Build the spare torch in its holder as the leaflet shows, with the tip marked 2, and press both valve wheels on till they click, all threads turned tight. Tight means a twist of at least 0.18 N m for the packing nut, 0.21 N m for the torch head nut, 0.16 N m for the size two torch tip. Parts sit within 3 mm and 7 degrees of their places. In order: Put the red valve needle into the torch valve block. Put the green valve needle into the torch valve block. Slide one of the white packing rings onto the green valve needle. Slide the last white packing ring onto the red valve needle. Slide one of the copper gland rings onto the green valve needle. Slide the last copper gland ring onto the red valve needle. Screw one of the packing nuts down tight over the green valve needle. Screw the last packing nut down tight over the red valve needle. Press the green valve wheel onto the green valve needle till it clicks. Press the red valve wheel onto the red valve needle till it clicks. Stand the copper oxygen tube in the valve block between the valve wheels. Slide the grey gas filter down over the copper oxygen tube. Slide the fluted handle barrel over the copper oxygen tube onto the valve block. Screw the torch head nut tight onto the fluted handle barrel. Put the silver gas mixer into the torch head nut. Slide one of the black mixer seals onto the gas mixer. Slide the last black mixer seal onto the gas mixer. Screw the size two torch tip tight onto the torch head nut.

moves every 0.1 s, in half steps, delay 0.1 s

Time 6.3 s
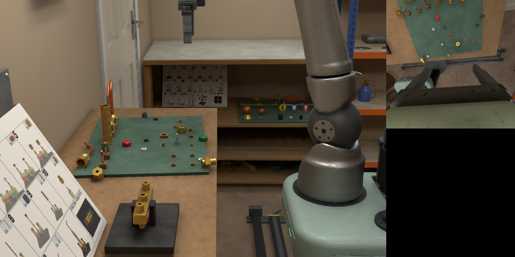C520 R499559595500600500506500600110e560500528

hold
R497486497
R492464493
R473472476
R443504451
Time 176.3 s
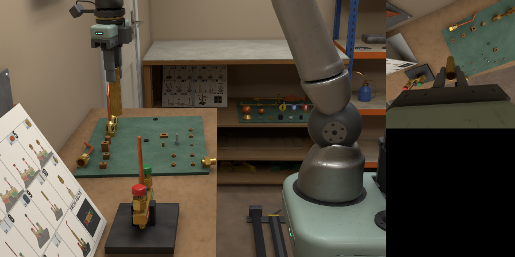C520 R457569531500600501530499595024e547502517

R534456396
R533456397
R534458396
R534458396
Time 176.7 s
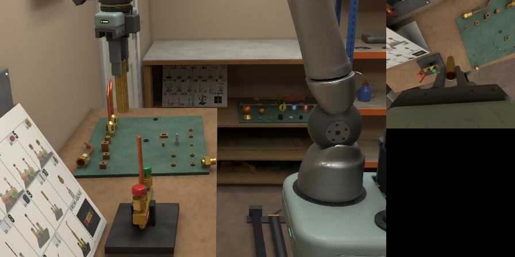C520 R464559508500600501530499595024e555500512

R533460394
R533466394
R533480397
R532496405497500500500
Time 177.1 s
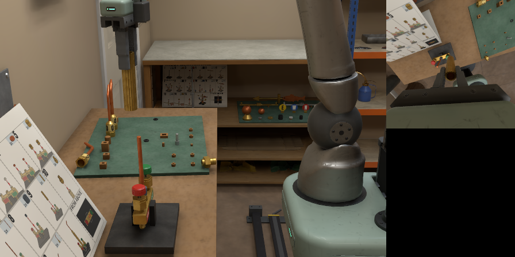C520 R472551481500600501530499595024e558499508

R521524437
R509542470
R501534492
R500516497500500500500
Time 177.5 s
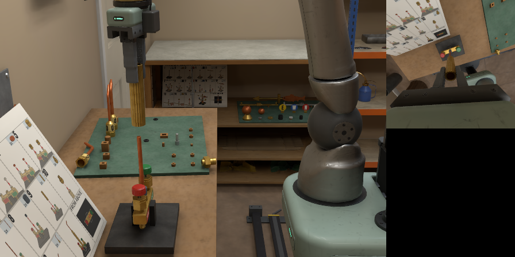C520 R474558472500600500530500595024e558499507

hold
hold
hold
R500516503
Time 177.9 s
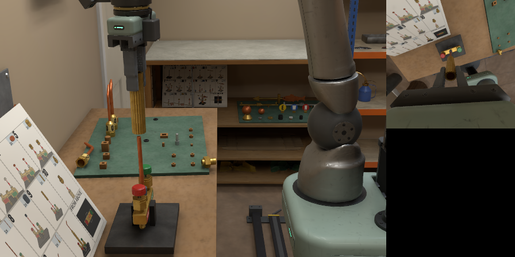C520 R475558472500600500530500595024e558499507

R500538503
R500554500
R500566500
R500572500
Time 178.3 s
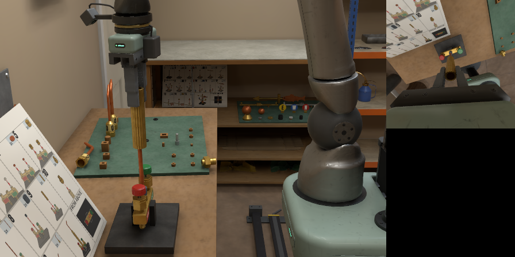C520 R474570472500600500530500595024e557499506

R501572502
R500564500
R500552500
R500532500
